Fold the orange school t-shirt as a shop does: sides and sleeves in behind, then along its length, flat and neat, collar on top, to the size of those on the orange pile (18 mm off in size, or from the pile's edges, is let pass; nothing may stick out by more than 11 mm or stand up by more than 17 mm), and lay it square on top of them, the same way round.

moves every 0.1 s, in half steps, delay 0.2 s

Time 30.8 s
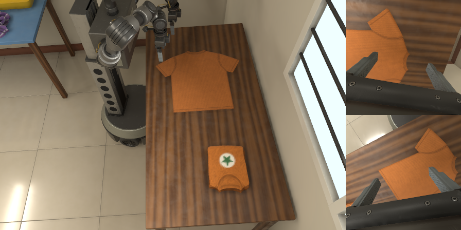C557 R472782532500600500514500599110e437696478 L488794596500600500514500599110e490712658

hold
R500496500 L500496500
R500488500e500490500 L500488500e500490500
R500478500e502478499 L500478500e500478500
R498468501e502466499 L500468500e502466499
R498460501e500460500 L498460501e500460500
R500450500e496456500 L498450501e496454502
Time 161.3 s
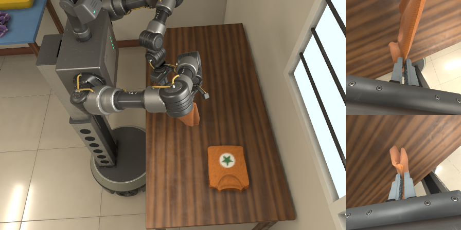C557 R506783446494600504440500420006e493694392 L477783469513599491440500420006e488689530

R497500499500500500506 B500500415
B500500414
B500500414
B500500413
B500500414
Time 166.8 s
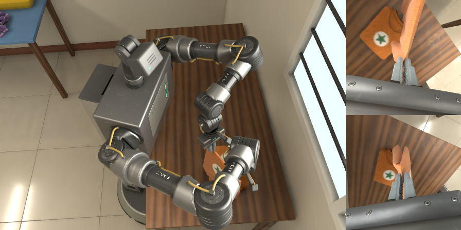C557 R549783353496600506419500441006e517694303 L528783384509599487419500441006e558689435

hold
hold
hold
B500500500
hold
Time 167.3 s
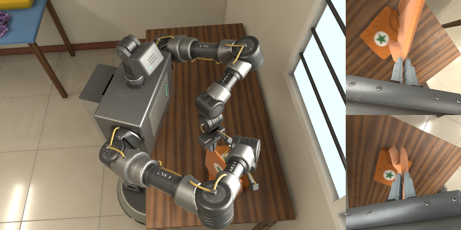C557 R550783354496600506419500441006e517694303 L529783385509599487419500441006e558689436

hold
hold
hold
hold
hold
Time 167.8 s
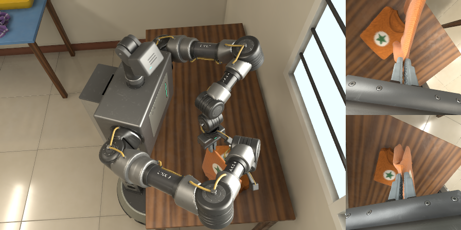C557 R550783354496600506419500441006e517694303 L529783385509599487419500441006e558689436

hold
hold
hold
hold
hold
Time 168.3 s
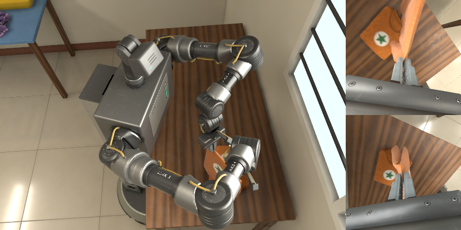C557 R550783354496600506419500441006e517694303 L529783385509599487419500441006e558689436

hold
hold
hold
hold
hold
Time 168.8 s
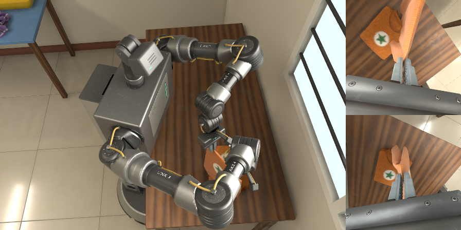C557 R550783354496600506419500441006e517694303 L529783385509599487419500441006e558689436

hold
hold
hold
hold
hold
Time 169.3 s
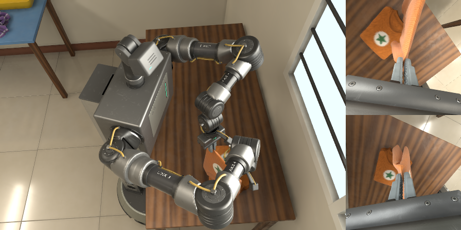C557 R550783354496600506419500441006e517694303 L529783385509599487419500441006e558689436

hold
hold
R508498499498494501500 L498498490500494500500
R515496495499488503500 L495496480499488503500
R517496494497484503500 L496496476499484503500
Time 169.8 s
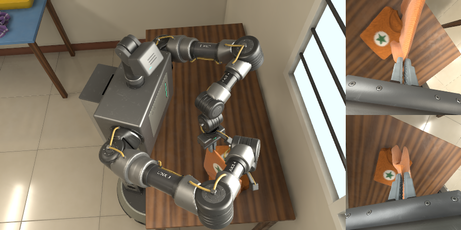C557 R550783354496600506420500441006e517694303 L529783385509599487420500440006e558689436

R516498491496482502500 L500496476497484503500
R517498490496482502500 L500496476495484502500
R517496490497480503500 L499496474495482502500
R519496489495480504500 L500498471495480504500
R519496489495478504500e511480534 L501498469495480504500
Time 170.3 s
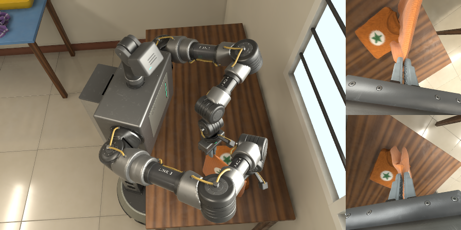C557 R555782352493600502430496429006e519693308 L528782378508599486429496430006e556690433

R520498491495478502500e509472540 L501498467495480504500
R520498491493478503500e508478538 L502498466495480502500
R518498492493478503500 L503498468493478503500
R518498492493476503500 L503498468493478503500
R518500492493476503500 L504500465493478503500
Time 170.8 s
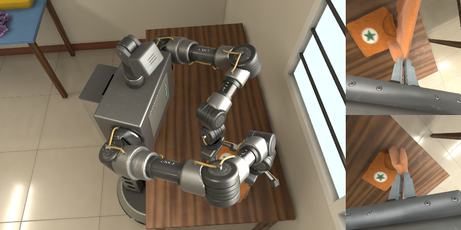C557 R560782349489599495446490417006e522688316 L529782369508598483444490418006e555692429

R518502492493478503500 L505502467493480503500
R516502493493478503500 L506502469493480503500
R516504497493478503500 L506502469493480503500
R516504497492478501500 L505504472493480503500
R514506498492480501500 L506506475492480501500
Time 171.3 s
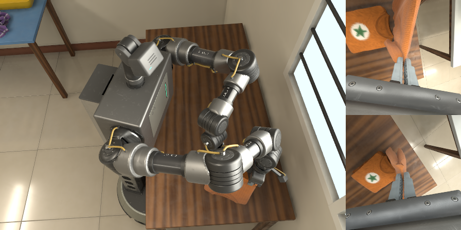C557 R565782347487598486465483408006e525687325 L530782360508597479462483409005e554695425

R513506501494480501500 L507506477492482501500
R512508501494480501500 L505506478492484501500
R512508501494482501500 L506508480494484501500
R509508505494484501500 L506510484494486501500
R507510506494486501500 L506510489494488501500
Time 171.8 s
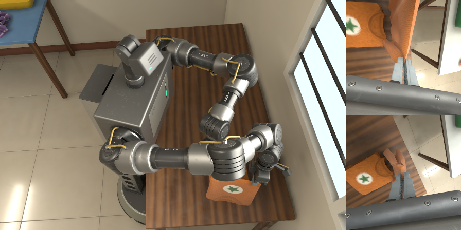C557 R568784346489597478483476404006e528688333 L532784354510596473478476405005e553698423

R508510507494488501500 L505508491494488501500
R507512510494488501500 L505510496494488501500
R505512511494490501500 L504512498494490501500
R505512511496492500500 L503512501496494500500
R504512514496492500500 L503512503496494500500
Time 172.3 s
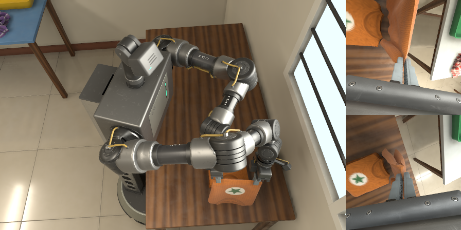C557 R571787348491595471495471404006e530690340 L533787351513594470489471405005e553702422

R502512514497494499500 L502512505496494500500
R502510514497494499500 L501512508
R502510514 L502512510498496501500
R502512514498496501500 L502510510
R501512513498498501500 L501510513498498501500
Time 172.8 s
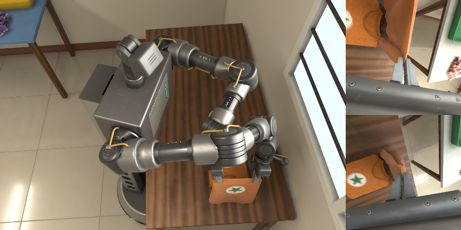C557 R572790352493594468501468405006e531692345 L534790352514593467493468406005e555705423

R499510513498498501500 L499510513
R499508513 L499510512
R500508511497500499500 L498508510499500498500e502496504
R499506507 L499504507
R499502503
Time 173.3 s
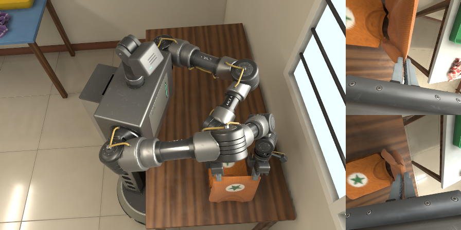C557 R572793355493594466502466406006e532695349 L534793355514593466495467406005e557707425

hold
hold
hold
L500500500
hold
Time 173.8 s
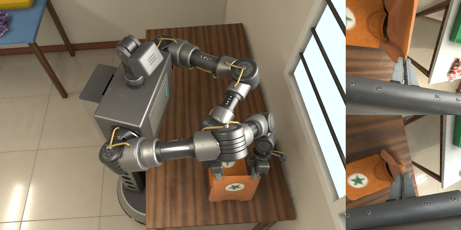C557 R572794356494594466502466406006e532696350 L534793356515593466494467406005e557707425

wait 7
R499500507 L499500507
R499502513 L499502513
R500504520 L499504518
R501506522 L501506522
R500508524 L500508524
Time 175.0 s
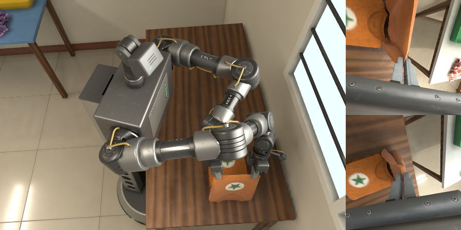C557 R572794358494594466502466406006e532696351 L534794358515593466494466406005e557707426

R499508527 L499510527
R499510527 L499510527
R500512529 L500512529
R499516531 L499514531
R499516533 L499518533
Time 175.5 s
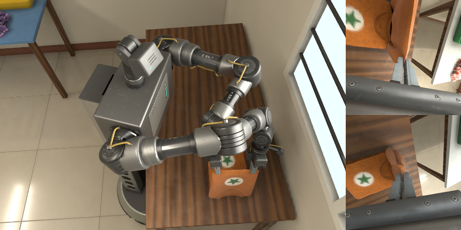C557 R572796364494594466502466406006e533699356 L534796364515593466494466406005e560708430

R499518533 L499520533
R501520532 L499520531
R501522530 L501520530
R500520529 L501522530
R500522529 L500522529
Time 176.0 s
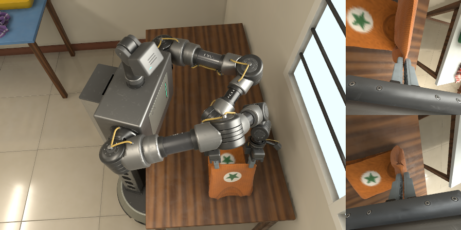C557 R572801373494594466502466406006e534704364 L534801373515593466494466406005e563712435

R500522529e502534519 L499522527
R501520526e504546509 L498520525
R499520522e504554505 L499518522
R498518516e504546505 L501518517
R499514512502498499500e501536502 L500516515
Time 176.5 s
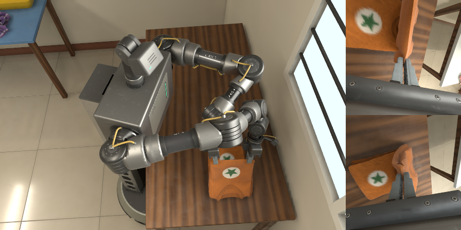C557 R572807381494594466502466406006e534712370 L534807380515593466494466406005e566717439

R499508507e501518497 L500508509
R499504503500500500500e500506500
R498502501e501500502 L498502501
hold
hold
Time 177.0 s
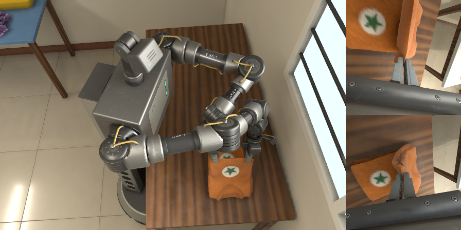C557 R572810383494594466502466406006e534720370 L534810383515593466495466406005e567719442

hold
hold
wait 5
R499500498
L499500498 B500500502
R501500497 B500500504
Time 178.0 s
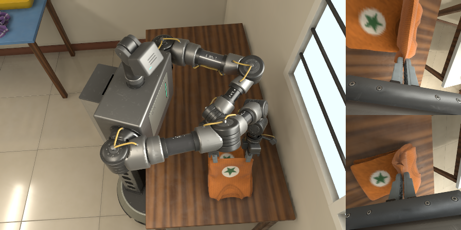C557 R572810383494594466502466406006e534720370 L534810383515593466494467406005e567719442

R501500497498502501500 L498500496 B500500506
R498500496 L498498496498502501500 B500500508
R497500493500502500500 L498498495 B500500510
R496498486500502500500 L496500491500502500500 B500500511
R494498483500504500500 L494500487500504500500 B500500512
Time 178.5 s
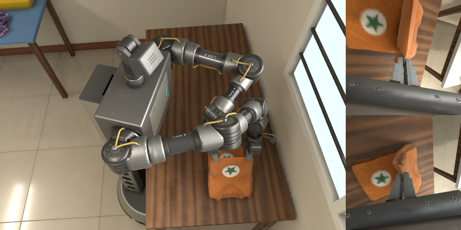C557 R572810384494594466503466406006e535720372 L535810384515593466496466406005e566719443

R493500479500504500500 L493500485500506500500 B500500514
R495500478500504500500 L493500485500506500500 B500500516
R494498476500506500500 L493500484500504500500 B500500517
R493498475500506500500 L492500482500504500500 B500500518
R491500469500506500500 L491500480500506500500 B500500520
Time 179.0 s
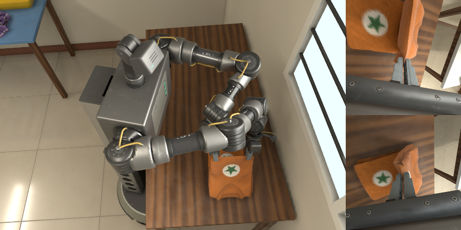C557 R573810386495594466504466406006e539719371 L535810385516593466497466406005e565720448

R490500467500506500500 L490500478500508500500 B500500521
R492498467500508500500 L489500476500508500500e492494482 B500500522
R491498465501508502500 L489498474500508500500 B500500522
R490500463501508502500 L490498472500508500500 B500500523
R488500459500508500500e504488461 L490500472500508500500 B500500524
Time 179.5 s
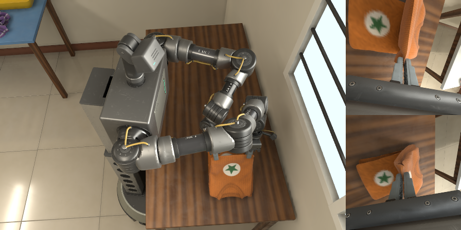C557 R573810388495594466506466406006e544718368 L536810386516593466498466406005e561720452

R488500459500510500500e505490456 L490500472500510500500 B500500524
R488498459500510500500e505492456 L487500471500510500500 B500500524
R487500457500510500500 L487500471498508501500 B500500524
R489498457500510500500 L488496468498508501500 B500500525
R487502457498508501500 L487500471500510500500 B500500524
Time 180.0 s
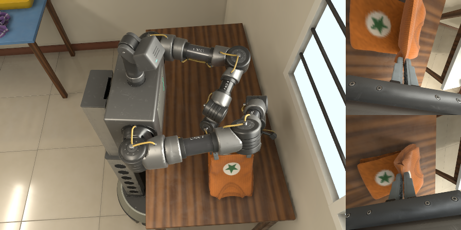C557 R573810388495594466506466406006e551717366 L536810387516593467498466406005e556721456

R487500457498508501500 L489500470500510500500 B500500524
R487498457500510500500 L488500468500510500500 B500500523
R490498458500510500500 L489500470500508500500 B500500522
R490500458500508500500 L487500471500508500500 B500500522
R488500459501508502500 L490498472500508500500 B500500521
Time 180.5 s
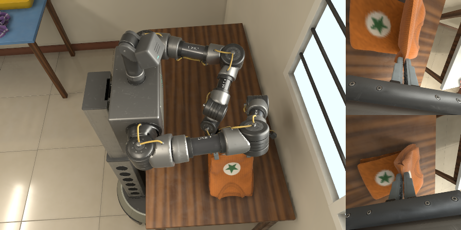C557 R573810389495594466506466406006e557716364 L536810387516593466498466406005e551721460

R489500461501510502500 L490498474500510500500 B500500520
R490498463500508500500 L490500474500508500500 B500500519
R491500465500508500500 L489500474500508500500 B500500518
R492500467498508501500 L489498474500508500500 B500500516
R492500467498506501500 L490498478500508500500 B500500514
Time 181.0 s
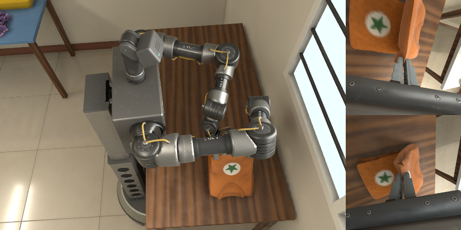C557 R573810388495594466506466406006e562715362 L536810386516593467498467406005e546722462

R491498471500506500500 L491500480500506500500 B500500513
R492498473500506500500 L494500481498504501500 B500500512
R494500476500506500500 L493500484498504501500 B500500510
R494500481500504500500 L493500485499506498500 B500500508
R494500483500504500500 L494500487 B500500506
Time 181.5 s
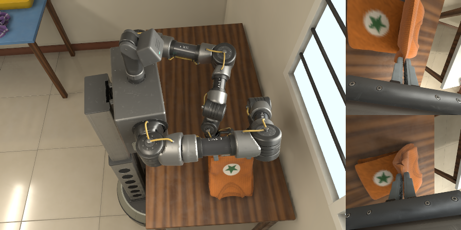C557 R573810386494594465505466406006e566715360 L535810385515593466498466406005e542723463

R495498485 L495498489500502500500 B500500504
R497500488500502500500 L496498491500502500500
R499500492500502500500 L498500495500502500500
R498500495 L498500496500502500500
R498498496
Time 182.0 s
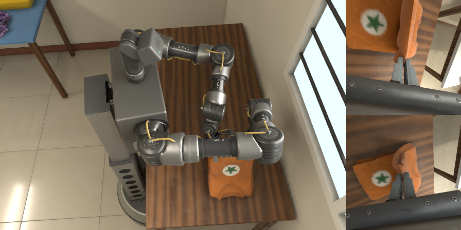C557 R572810384494594466503466406006e567715357 L535810384516593466496466406005e541723462

R498498496 L499500498
hold
hold
hold
hold
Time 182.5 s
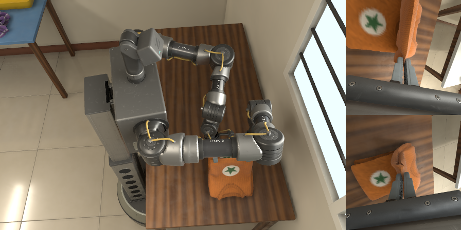C557 R572810383494594466503466406006e567715356 L535810383515593466495466406005e540723462

R499508507 L499508507
R499516513498502501500e501500526 L499516513498502501500
R499522518e499496538 L499520518
R501522522497500499500e499496538 L499522522498500501500
R500524524e497500543 L499526527498500501500
R499526527498500501500e497498547 L499526527497500499500
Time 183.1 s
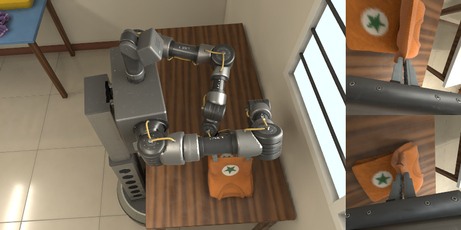C557 R572814386493593465502465406006e567715361 L535813386515592465494465406005e541725464

R500530529498500501500e495502553 L500530529497500499500
R501530530497498499500e495514548 L501532530498500501500
R499532531497498499500e494526544 L499532531496500502500
R499532533497500499500 L499532533
R499534533497500499500 L499532533497500499500
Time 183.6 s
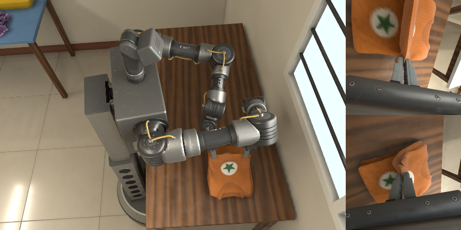C557 R572821393494593463503463407006e566717373 L535821393514592463494463407005e542731472

R499530531 L501530532497500499500
R499532531498500501500 L499530531
R501530530 L499530531496502502500
R500528529497500499500 L499530531
R500526529497498499500 L500526529497500499500
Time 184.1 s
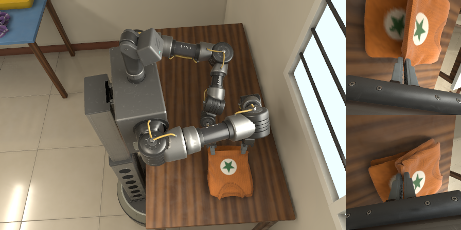C557 R572830402493592461503461408006e564725385 L535830402515591461494461408005e542739482

R499524527497498499500 L499524527497500499500
R498522525 L500522524
R499520522 L501520522
R500518520 L500518520498500501500
R501516517498500501500 L499516518
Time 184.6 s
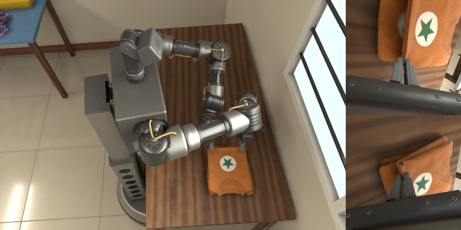C557 R572837409494591459503459409006e559733395 L535837409514590459493459409005e541745492

R500512515 L499512513
L500506509
R501502502
hold
R500500500
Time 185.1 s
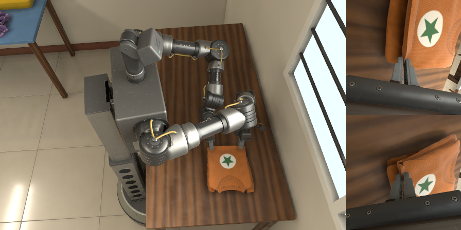C557 R572840413493590458503458409006e556737401 L535840413514590458493458409005e540748496

hold
hold
hold
hold
hold
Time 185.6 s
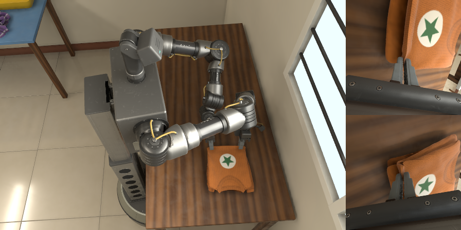C557 R572840413493590458503458409006e556737401 L535840413514590458493459409005e540748497

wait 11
R499502503 L499502503
R500504504 L500504504
R499506507 L499506507
R500506509 L500506509e499500507
R500508509 L500506509e499500507
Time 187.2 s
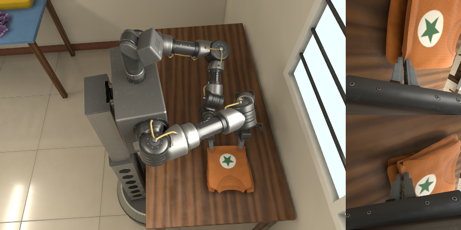C557 R572840413493591458503458409006e556738401 L535840413514590458493459409005e540748497

R500508509 L500508509e499502507
R499508507 L500510509e497508508
R501508506 L500508509e497506508
R501508506 L501506506e499504507
R501508506 L500506504e498504505
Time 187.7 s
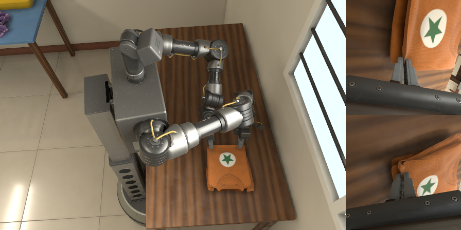C557 R572842416493590458503458409006e554740404 L535842416514590458493459409005e539749499

R500508504 L500506504e499504503
L500506504e499502503
R499506503 Le500502500
L501504502
R501504502
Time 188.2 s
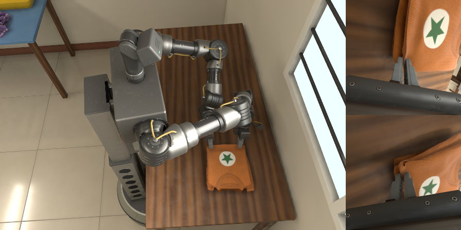C557 R572844417493590458503458409006e552742406 L534843417514589458493458409006e539750500

hold
R501504502500500500516 L501504502500500500516
hold
hold
hold
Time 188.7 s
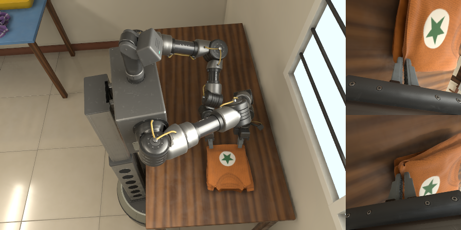C557 R572844417493590457503457410006e552742406 L535844417514589457493458410012e539751501

R499500498502500499500 L500498500502500499500
R499498503 L499498503
R501498506504500500500 L499500507504500500500
R500500511509500500500 L499500512509498500500
R501500513513500501500 L499500513513498501500
